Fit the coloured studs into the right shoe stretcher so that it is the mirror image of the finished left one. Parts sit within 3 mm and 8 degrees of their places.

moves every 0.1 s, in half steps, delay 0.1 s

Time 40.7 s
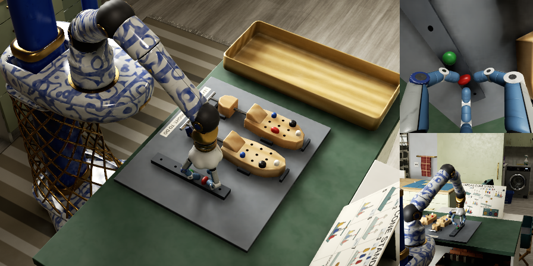C546 R508830518502600503600498499029t500478633i520511633m481511633e452720553

R500512500
R500510500
R500508500
R500506500
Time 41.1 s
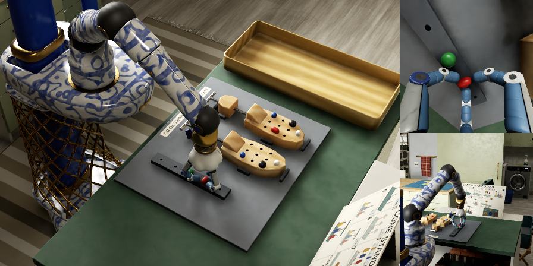C546 R508832518502600503600498499028t500478633i520511633m481511633e453721552

R500502500
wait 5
Rt500501500i499500500m501500500
Rt500505500i496498500m504498500
hold
Rt500504500i496498500m504498500
Rt500503500i496498500m504498500
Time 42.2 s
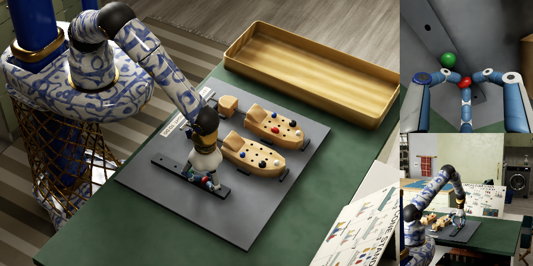C546 R508832518502600503600498499022t500482632i517510633m483510633e453721552

Rt500503500i496498500m504498500
Rt500499500i499500500m501500500
Rt500500499i497498498m503498498
Rt500501498i497498497
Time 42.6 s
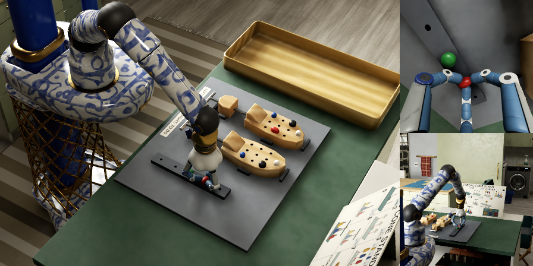C546 R508832518502600503600498499018t500483633i515508633m486508633e453721552

Rt500503499i496498498m504498498
hold
R500498500i498499499m503498498
R500494500t500502499
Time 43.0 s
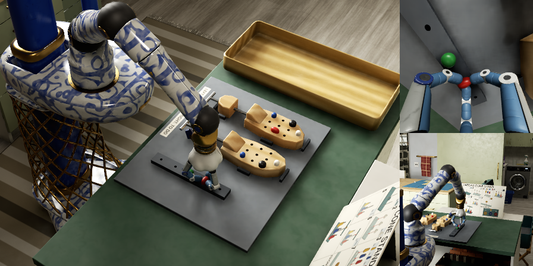C546 R508832518502600503600498499016t500484632i514508632m486508633e453721552

R500490500
R500486500
R500482500
R500478500
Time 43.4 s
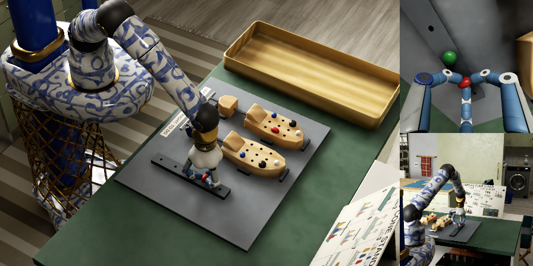C546 R508829518502600503600498499016t500484633i514508633m486508633e452719553

R505468504498510497500
R511452507493522492500
R522448517489536486500
R537450527487550478500
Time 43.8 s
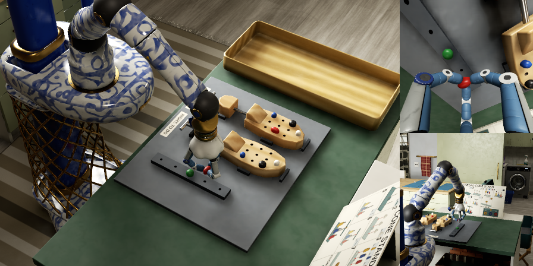C546 R510819519507600498599493487016t500484633i514508633m486508633e450714557

R547460532489556474500
R553470534496560474500
R554482535504560476500
R556488534509562480500
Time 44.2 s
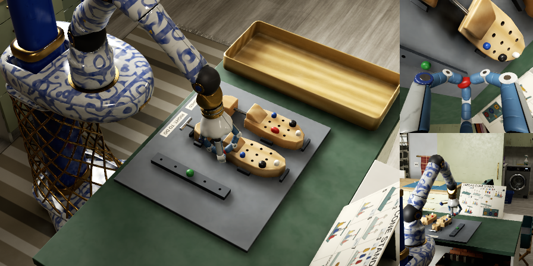C546 R520811525521597487585476452016t500484633i514508633m486508633e451706570

R555494533515562486500
R557500533519562493500
R560504534522562501500
R561508536523558507500
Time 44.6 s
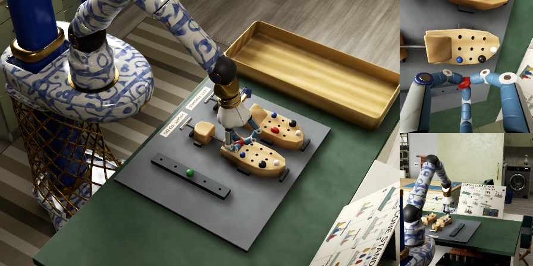C546 R534810534523596487545477413016t500484633i514508632m486508633e459706576

R563518535522556513500
R563526535521554520500
R550534528516542519500
R529538517509526511500
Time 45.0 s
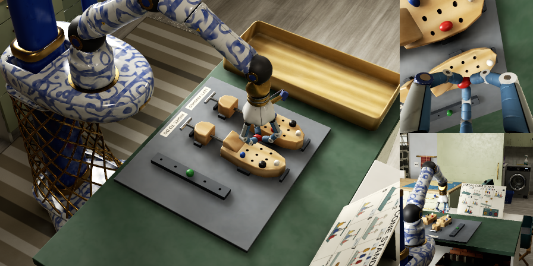C546 R547814541507600496506496400016t500484633i514508632m486508633e475717578

R511530507502512503500
R503520501500504500500
R500512500
R500508500
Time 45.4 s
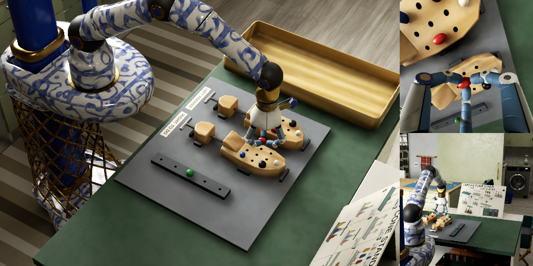C546 R550819543503600498497498400016t500484633i514508632m486508633e481724578

R500506500
hold
hold
hold
R498504501500498500500
